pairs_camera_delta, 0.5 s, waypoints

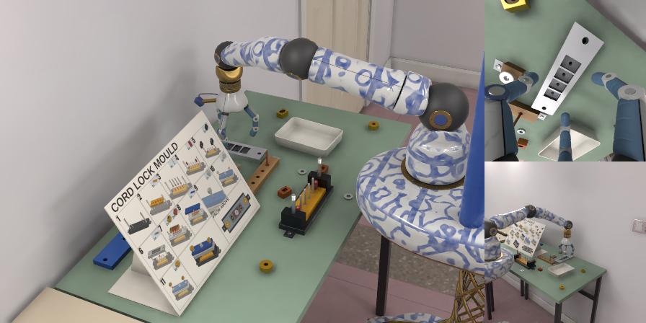R -25 -80 2123, 5 82 58, 44 -53 72, 93, tips 0 -55 147, 47 27 147, -47 27 146. Base. Camera 1209, -5 -82 -57

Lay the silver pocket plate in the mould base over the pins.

position x=+0 y=+33 z=+21 grip=+1 thumb thumb_x=+0 thumb_y=+0 thumb_z=+0 index index_x=+0 index_y=+0 index_z=+0 middle middle_x=+0 middle_y=+0 middle_z=+0 | base forward=+0 left=+0 turn_left=+0.0
